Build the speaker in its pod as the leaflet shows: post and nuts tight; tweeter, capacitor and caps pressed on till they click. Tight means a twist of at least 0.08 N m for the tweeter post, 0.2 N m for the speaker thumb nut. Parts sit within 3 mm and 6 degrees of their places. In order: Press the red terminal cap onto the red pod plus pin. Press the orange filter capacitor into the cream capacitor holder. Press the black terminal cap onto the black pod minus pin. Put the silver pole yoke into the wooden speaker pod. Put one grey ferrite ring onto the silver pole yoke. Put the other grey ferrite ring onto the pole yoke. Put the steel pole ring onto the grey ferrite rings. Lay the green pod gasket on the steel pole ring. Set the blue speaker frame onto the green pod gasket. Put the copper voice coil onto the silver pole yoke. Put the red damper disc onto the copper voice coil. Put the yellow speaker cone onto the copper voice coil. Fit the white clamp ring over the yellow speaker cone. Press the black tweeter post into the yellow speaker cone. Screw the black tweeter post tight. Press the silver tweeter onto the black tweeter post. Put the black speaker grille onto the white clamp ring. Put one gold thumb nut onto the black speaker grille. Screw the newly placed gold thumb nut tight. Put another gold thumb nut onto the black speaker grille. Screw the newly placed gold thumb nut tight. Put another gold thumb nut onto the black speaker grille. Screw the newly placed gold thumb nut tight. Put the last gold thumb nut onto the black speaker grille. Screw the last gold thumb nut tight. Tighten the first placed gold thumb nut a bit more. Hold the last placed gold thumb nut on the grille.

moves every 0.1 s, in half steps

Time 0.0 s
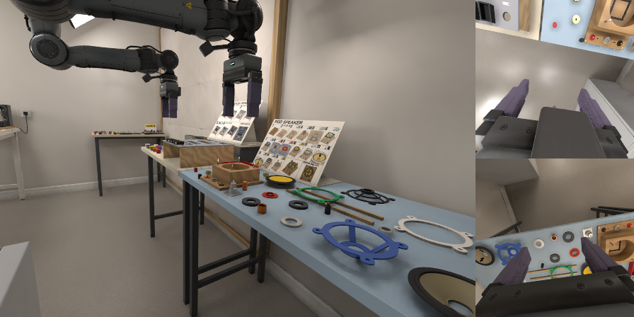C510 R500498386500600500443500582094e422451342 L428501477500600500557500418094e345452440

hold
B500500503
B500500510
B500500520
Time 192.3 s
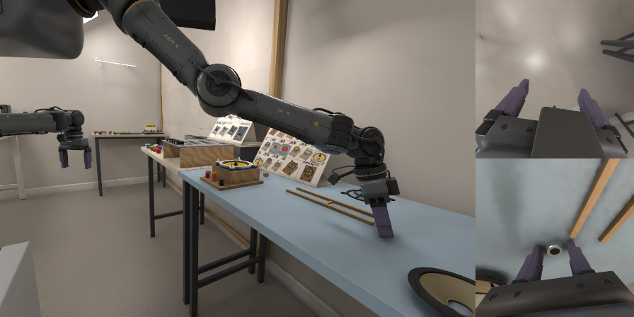C510 R591562371530594483550500586046e488485378 L320561486500600500600500500094e304512397

hold
hold
R500500500500500500468
hold
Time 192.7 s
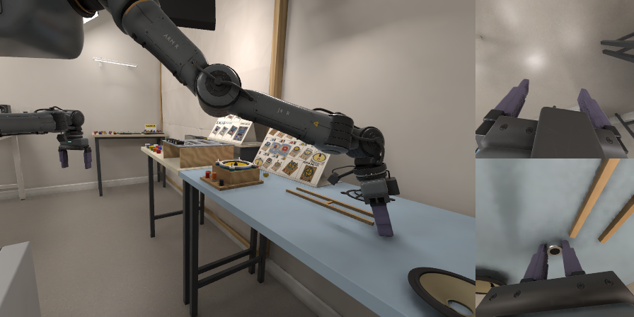C510 R591562371529594483550500586029e488485378 L320561486500600500600500500094e304512397

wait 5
R500496500 L500496500
R500482500e500482498 L500482500e500482500
R500466500e500464500 L500466500e500464500
R502456500e500458500 L500456502e500458500
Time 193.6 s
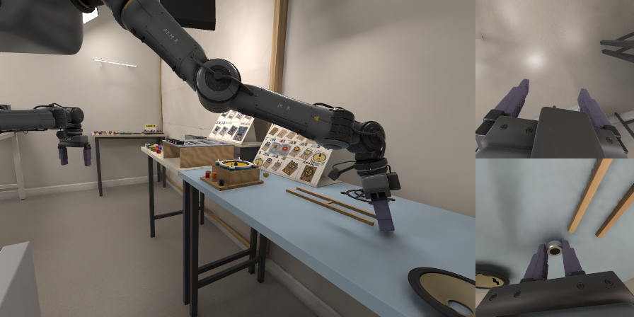C510 R591558370530594483550500587029e488481377 L320557486500600500600500500094e304508397

R500456500e496464497 L500456500e500460502
R498462500e498464500 L500460500e500462500
R500474500e502462502 L500474500e500464500
Re504478503
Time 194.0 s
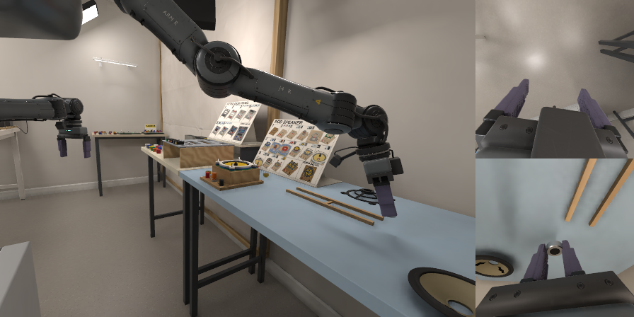C510 R591549371530594483550500586029e488473377 L320548486500600500600500500094e304500397

hold
hold
hold
hold
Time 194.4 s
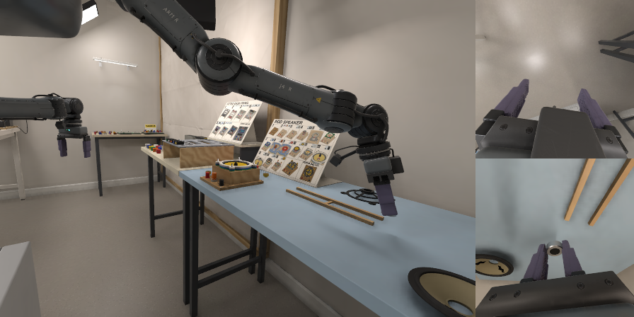C510 R591549371530594483550500586029e488472378 L320548486500600500600500500094e304500397

R490498511500496500500
R478496523500492502500
R459496542499484504500
R446492560501478504500
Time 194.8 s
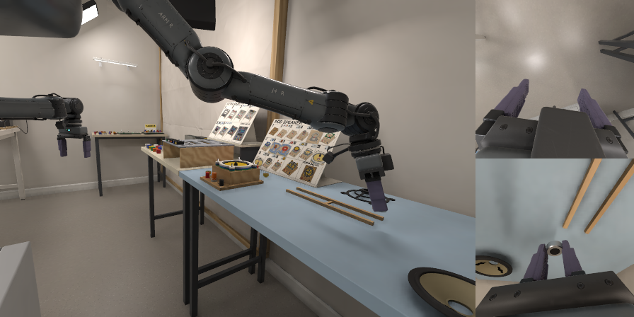C510 R586548376529594485544501590029e481478377 L320548486500600500600500500094e304500397

R434492570501474504500
R429490575501472504500
R428490577501472504500
R428490579501472504500
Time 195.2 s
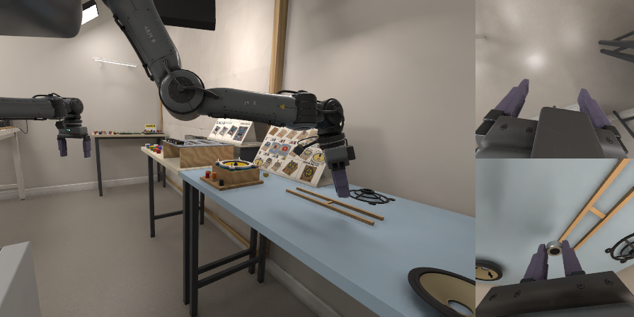C510 R570546392529595491525501597029e466489379 L320548486500600500600500500094e304500397

R428490579501472504500
R428488579501472504500
R430488578502470502500
R430490580502470502500
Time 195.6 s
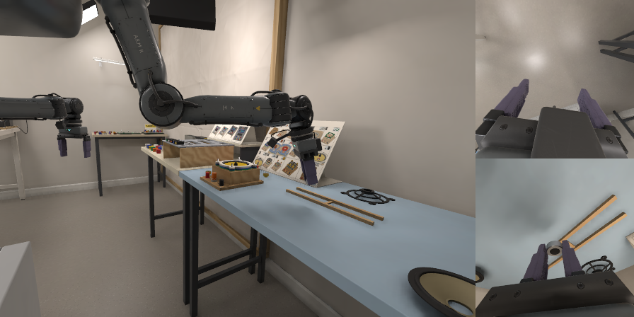C510 R554543410529596499503501600029e453495383 L320548486500600500600500500094e304500397

R428490579502472502500
R428490579502472500500
R428490577500470500500
R428488577500472500500
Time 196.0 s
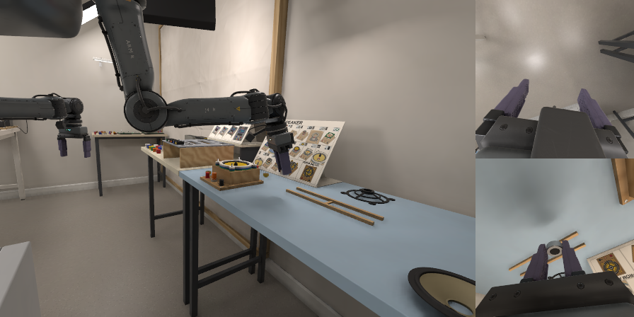C510 R538541427528596505480500598029e442498387 L320548486500600500600500500094e304500397

R428488579502472500500
R428490577502472498500
R428490577502472498500
R428488577502472498500
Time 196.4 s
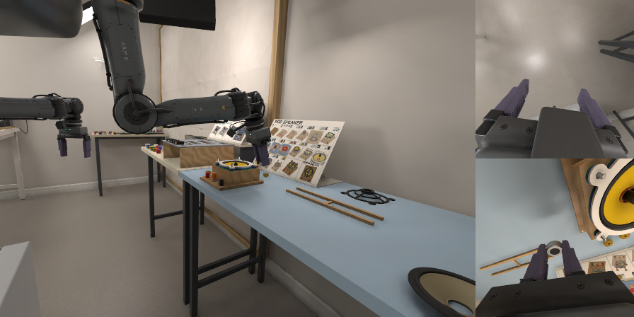C510 R522538445527595512460500591029e435499388 L320548486500600500600500500094e304500397

R428488577502472498500
R431490576503472496500
R433492572503474496500
R441494563501476496500
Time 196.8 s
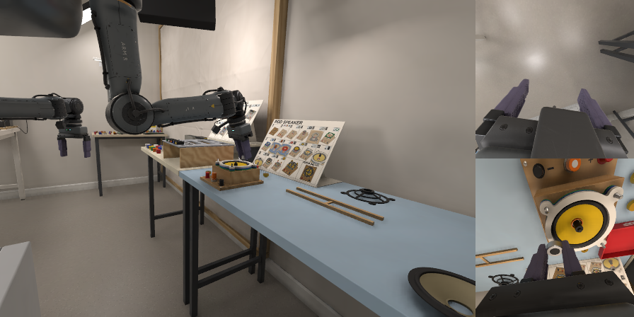C510 R506536461526595519441500581029e432500387 L320548486500600500600500500094e304500397

R455500549500480498500
R470510534502488498500
R483516517502494500500
R495516503
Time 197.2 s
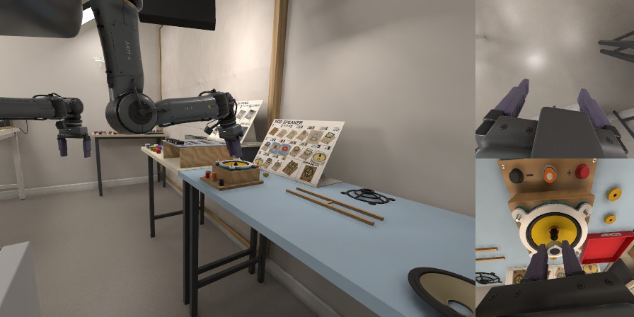C510 R498537469526594522433501575029e434499385 L320548486500600500600500500094e304500397

R500512502e513496494
R500510500e515496492
Re505500495
hold
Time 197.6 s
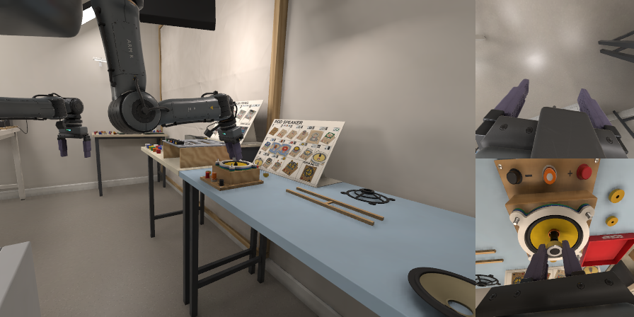C510 R498540469526594523433500574029e436499384 L320548486500600500600500500094e304499397

hold
hold
R502500500
R502502500
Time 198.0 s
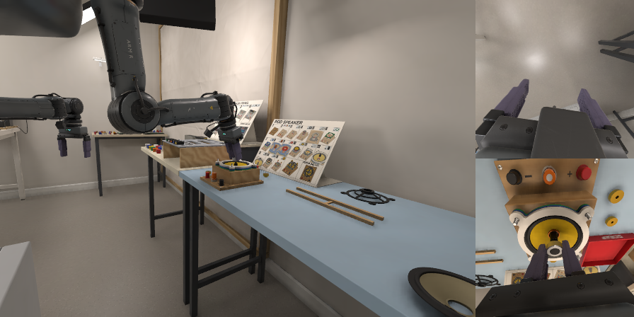C510 R498540470525594523433500574029e436499384 L320548486500600500600500500094e304499397

R500506500
R500506500
R502506500500496500500
R502506502500484500500
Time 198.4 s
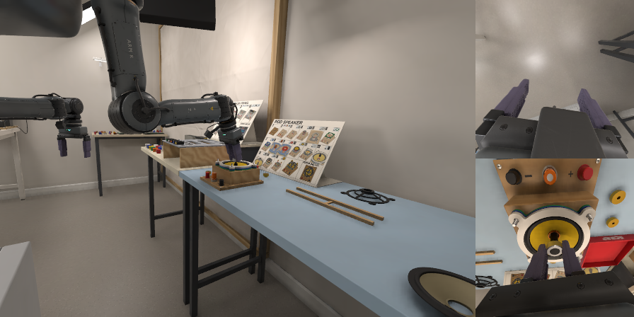C510 R499541470525594523432500573029e437499384 L320548486500600500600500500094e304499397

R500506502500472500500
R498506500500466500500
R500504500500464500500
R500504500500464500500
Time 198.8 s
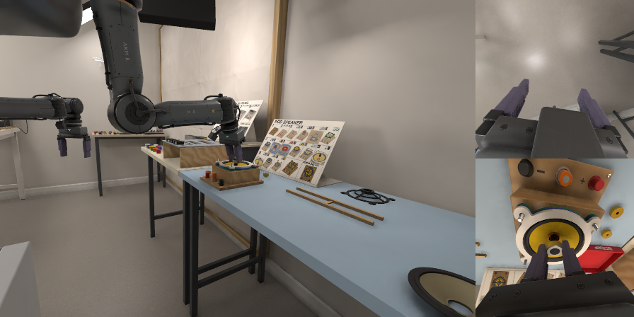C510 R498542470519594528416500555029e432499390 L320548486500600500600500500094e304499397

R500506500500468500500
R498508498500480500500
R496510497
R497514495
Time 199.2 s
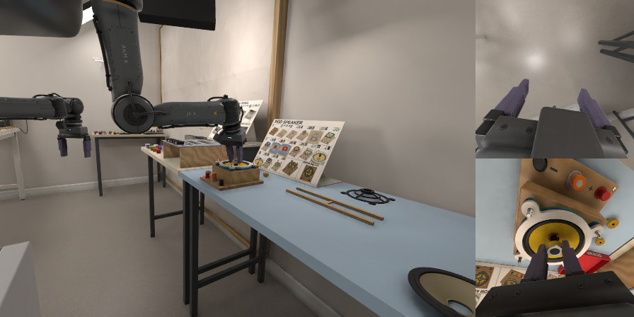C510 R498543470514594532408500540029e430499394 L320548486500600500600500500094e304499397

R495518493
R493522493
R493524493
hold
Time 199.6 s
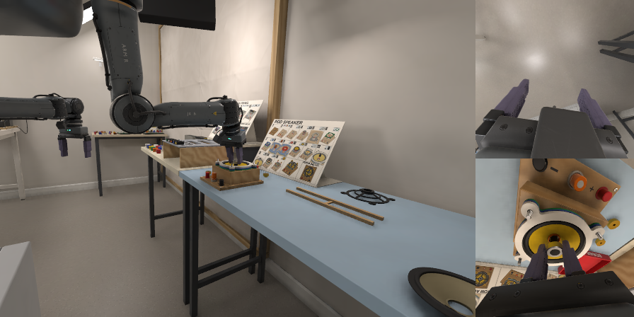C510 R498544470515593532408501540029e431499392 L321548486500600500600500500094e304499397

hold
R495512495
R495508495
R496504497
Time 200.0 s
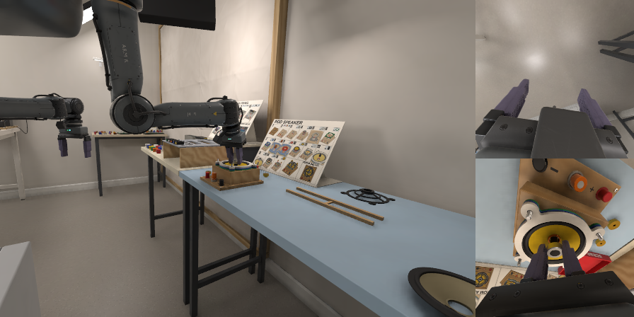C510 R498544470515594532408501540029e431499392 L320548486500600500600500500094e304499397

R498500498
hold
hold
R498500500500500502510
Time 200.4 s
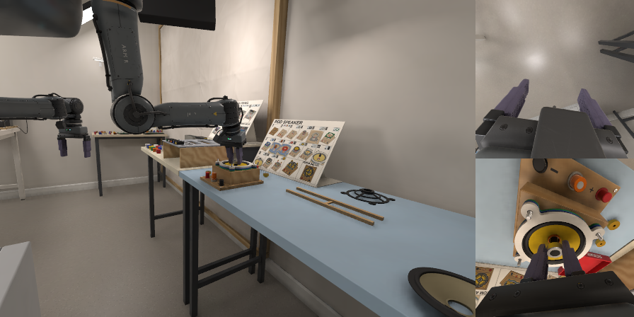C510 R498544470514594531408501540029e431499393 L320548486500600500600500500094e304499397

R498500500500500502508
hold
hold
hold
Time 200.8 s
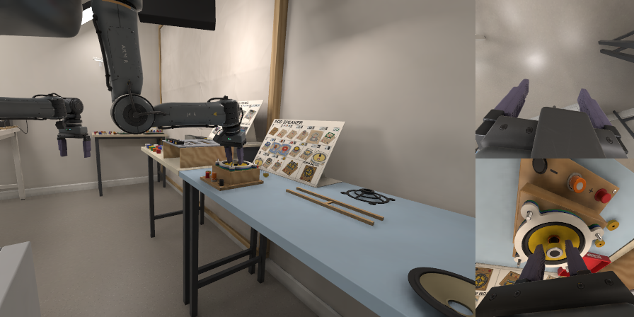C510 R498544469514594531408500540037e430499394 L320548486500600500600500500094e304499397

R500490500
R502476498500502500518
R514462498502514502500
R532456493503530505500
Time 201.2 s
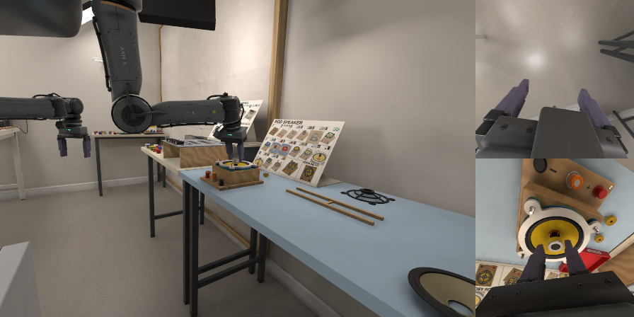C510 R499539469514594531410499544037e427499400 L320548486500600500600500500094e304499397

R553460488507548505500
R572470481509564508500
R583476477513572510500
R582478479517574509500
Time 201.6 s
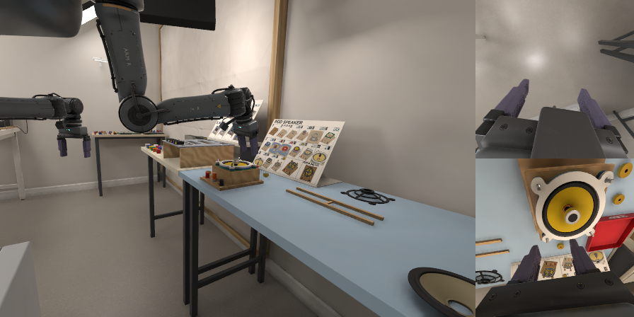C510 R514532465522593530440489579055e432498403 L320548486500600500600500500094e304499397

R582480479519574509500
R583480477521574509500
R584478479523574508500
R582478481523574508500
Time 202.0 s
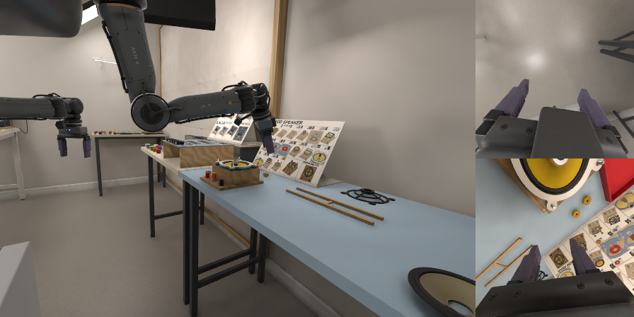C510 R533527461532590529494472596055e440497402 L320548486500600500600500500094e304499397

R582478479525572506500
R582478479527572507500
R582478479529572507500
R582478479532570505500
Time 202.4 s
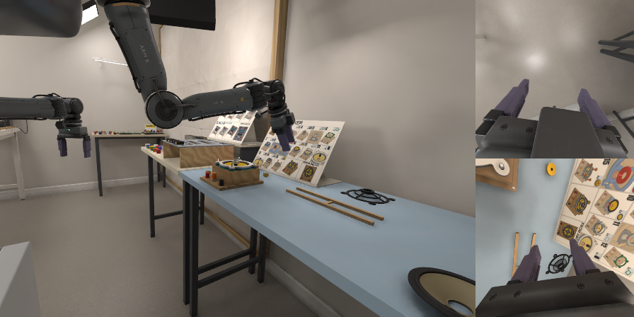C510 R549523457541587526541457581055e449495403 L320548486500600500600500500094e304499397

R582478479534568506500e540484513
R582478481536568504500e541482519
R584478479538568504500e538478529
R582478479540566505500
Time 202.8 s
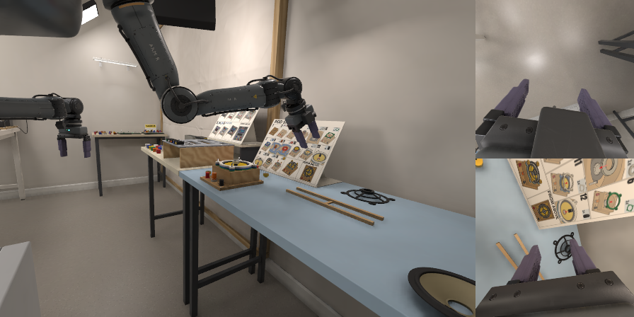C510 R570517451552582525577443528055e458491408 L320548486500600500600500500094e304499397

R582476479540566505500
R582476479542564505500
R582476481544564503500
R582478481546562504500
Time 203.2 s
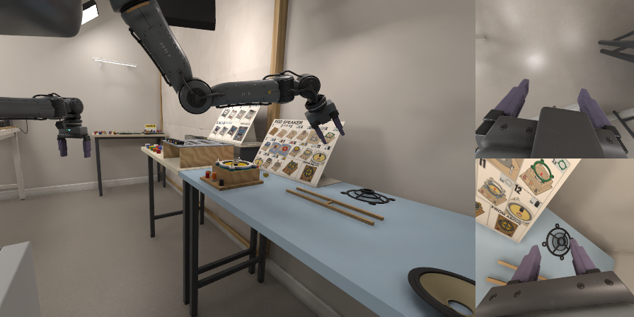C510 R589512447560576523579447468055e468482419 L320548486500600500600500500094e304499397

R582478479546560502500
R582476479548560502500e553440533
R580478481550558502500
R578478482548554502500
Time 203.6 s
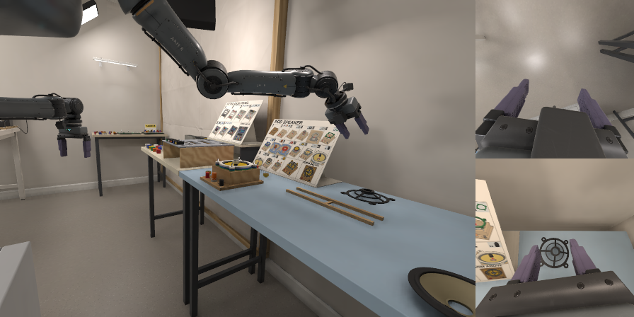C510 R607508442569570521553471420055e480468427 L320548486500600500600500500094e304499397

R565480486542546501500
R553482488536536500500
R536488492526524500500
R523492494514514500500
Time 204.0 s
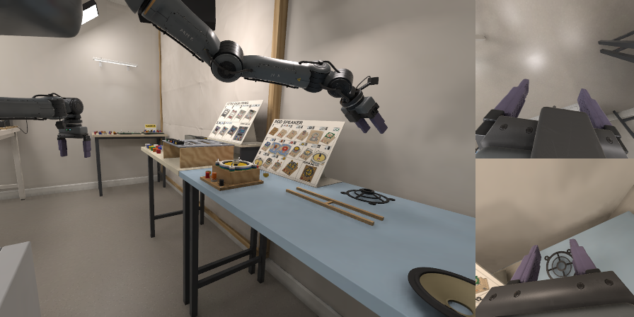C510 R619504439574565520528497404055e490456427 L320548486500600500600500500094e304499397

R512496498506508499500
hold
hold
hold
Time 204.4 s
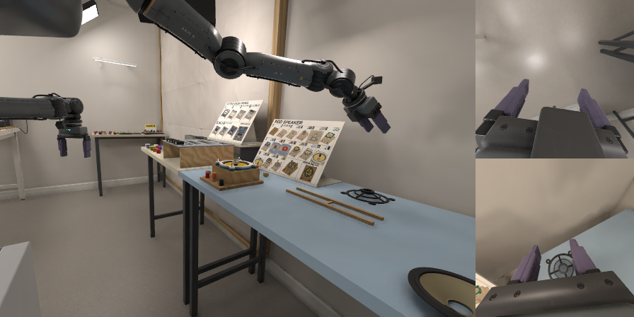C510 R621503439574564519525500403055e491454426 L320548486500600500600500500094e304499397

R500506500 L500504500
R500514500e498518498 L500514500e500514500
R500526500e498532500 L500526498e500530500
R498538500e500540500 L500536498e500540500
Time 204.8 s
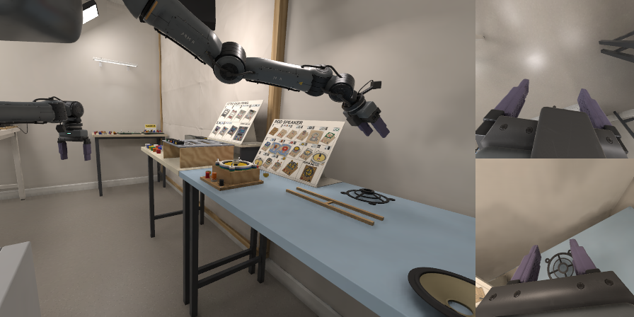C510 R620508439574564519525500403055e491458426 L320553486500600500600500500094e304503397

R500544500e500540498 L500544500e500540500
R500550500e503540496 L500550502e500540500
R500544500e500540498 L500546500e500540500
R500538500e500540500 L500538500e500540500
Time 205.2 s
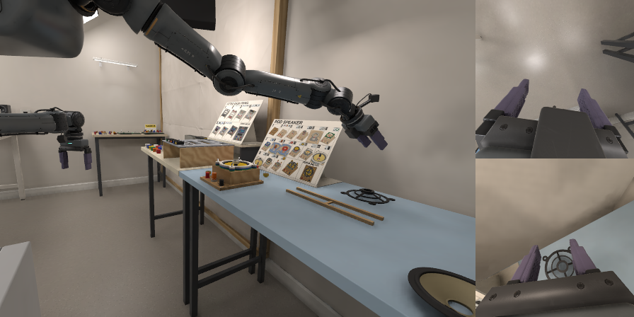C510 R620518439574564519525499403055e491467425 L320563486500600500600500499094e304511397

R500538500e500540500 L500538500e500540500
R500540500e500540500 L500540500e500540500
R500542500e500540500 L500542500e500540500
R500542500e500540498 L500540500e500540500
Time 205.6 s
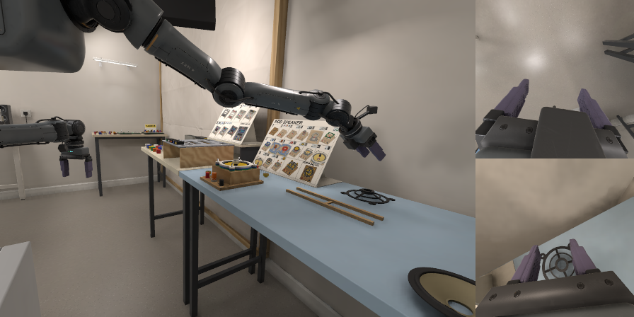C510 R620528439574564519525500403055e491476425 L320572486500600500600500500094e304520397

R500536500e500538500 L500536500e500540500
R500536500e500538500 L500538500e500540500
R500538502e500538500 L500540500e500540500
R500540500e500538500 L500540500e500540500
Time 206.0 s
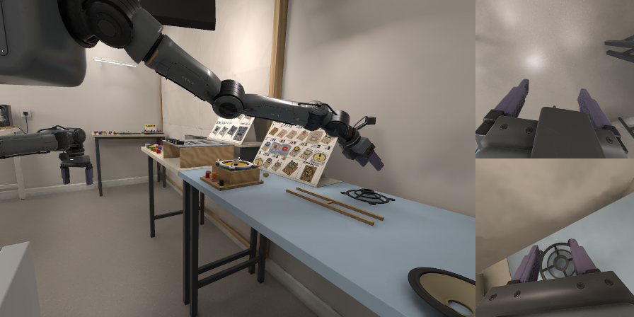C510 R620535439574564519525500403055e491485425 L320580486500600500600500500094e304529397

R500540500e500540500 L500540500e500540500
R500538500e500540500 L500538500e500540500
R500538500e500540500 L500538500e500540500
R500536500e500538500 L500536500e500540500
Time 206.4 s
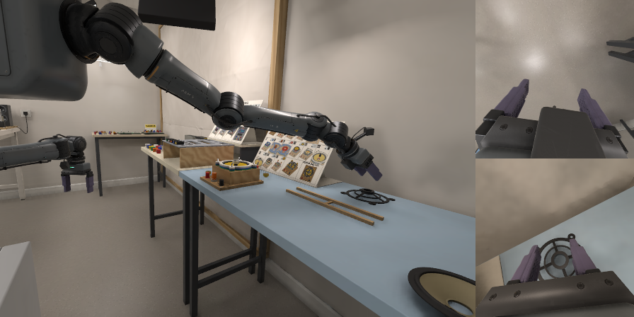C510 R620545439574564519525500403055e491494425 L320590486500600500600500500094e304538397

R500530500e500538502 L500530500e500540500
R500520500e499530504 L500518500e500530500
L500508500
hold
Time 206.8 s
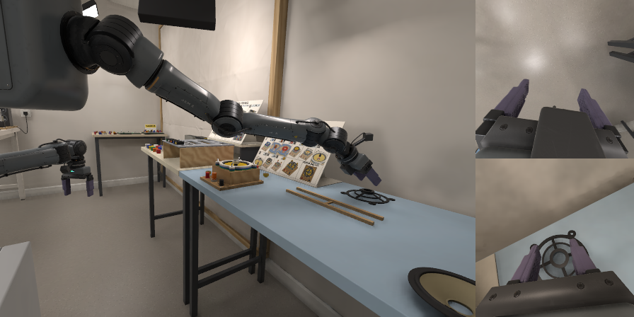C510 R620548439574564519525500403055e491500426 L320593486500600500600500500094e304544397

hold
hold
hold
R500512498
R503524496502500500500 L500500500
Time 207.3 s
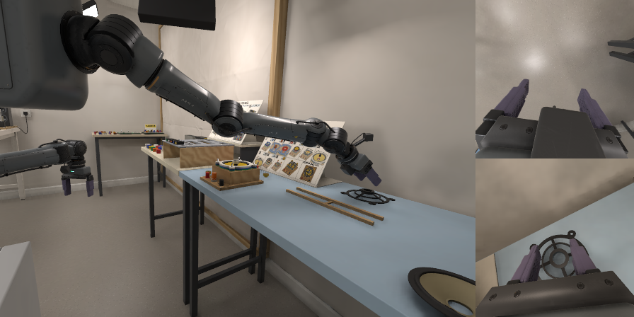C510 R621549439574564519525499403055e491500426 L320593486500600500600500500094e304544397

R503532496
R502532498
R500526500
R500516498
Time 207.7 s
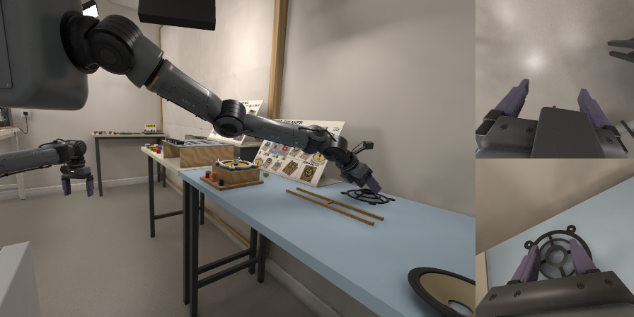C510 R621556438574564519525500403055e493500422 L320593486500600500600500500094e304544397

hold
hold
R500500502500500502460
R500500502500500502460
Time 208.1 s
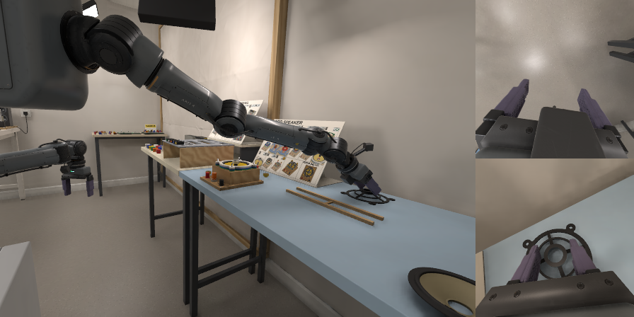C510 R621557438574564519525500403055e493500422 L320593486500600500600500500094e304544397

R500500500500500500460
hold
R500502500500500500460
R500502500500500500490
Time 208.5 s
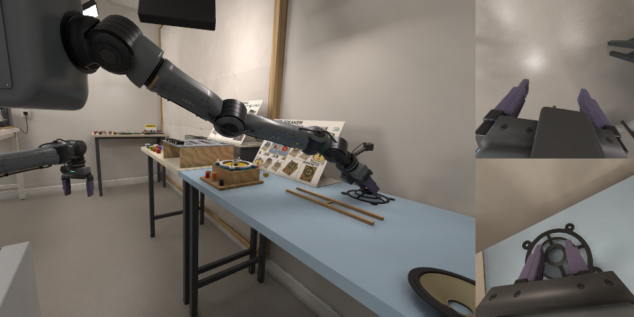C510 R621557438574564519525500403040e493499422 L320593486500600500600500500094e304544397

R498502500500500500490
R498502500500500500490
hold
R500502502
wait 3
R500500500 L500498500
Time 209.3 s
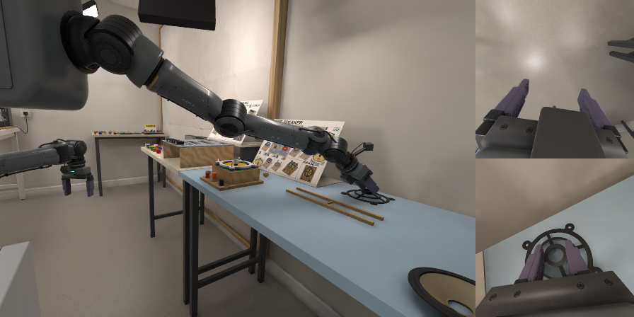C510 R621557438574564519525500403040e493500422 L320593486500600500600500500094e304544397

R500492500e500494498 L500490500e500492500
R500482500e500482498 L500480500e500480500
R500470500e500470498 L500472502e500470500
R500462500e500462500 L500466500e500462500
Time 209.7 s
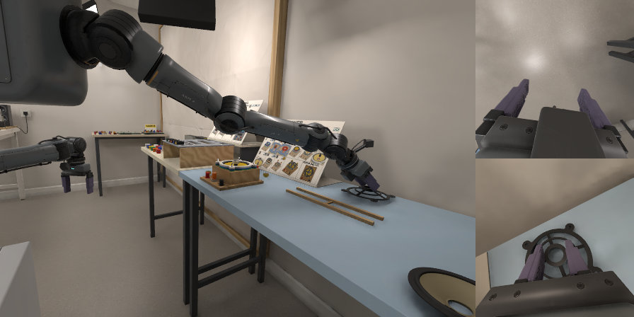C510 R621553438574564519525500403040e493496422 L320589486500600500600500500094e304540397

R500456500e500458502 L500456500e500458500
R500448500e499458504 L500448500e500458502
R500450500e499458504 L500450500e500460502
R500456500e500460502 L500458500e500460500
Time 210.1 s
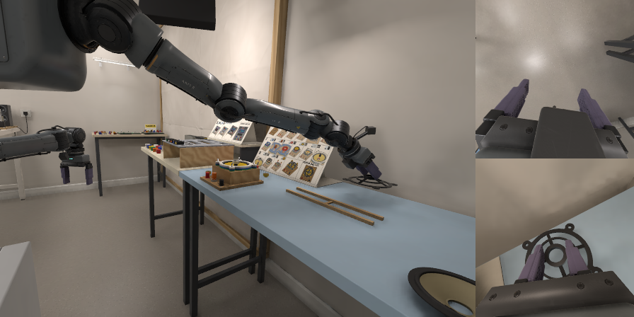C510 R621542438574564519525500403040e493487423 L320578486500600500600500500094e304531397

R500460498e500460500 L500462500e500460500
R500460498e500460498 L500460500e500460500
R500458500e500458500 L500458500e500460500
R500458500e500458500 L500458500e500460500
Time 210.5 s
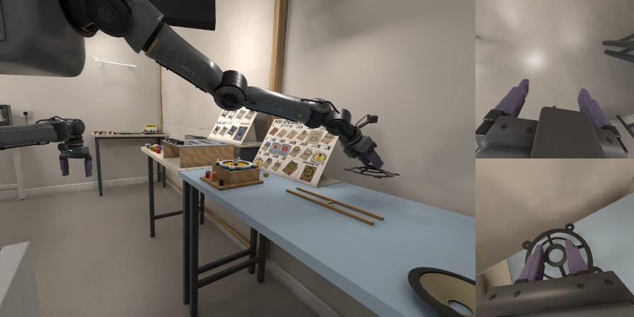C510 R621533438574564519525500403040e493477423 L320569486500600500600500500094e304522397

R500460500e500460498 L500462500e500460500
R500460500e500460498 L500460500e500460500
R500458500e500458500 L500458500e500460500
R500460500e502458498 L500460500e500460500
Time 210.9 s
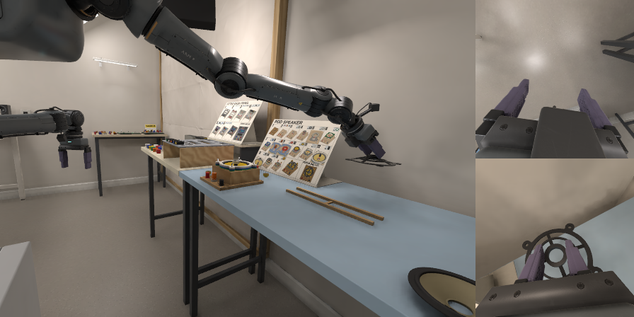C510 R621523438574564519525500403040e493468423 L320560486500600500600500500094e304513397

R500462500e500458498 L500462500e500460500
R500460500e500458498 L500462500e500460500
R500456500e500458500 L500458500e500460500
R500458500e500458500 L502458500e500460500
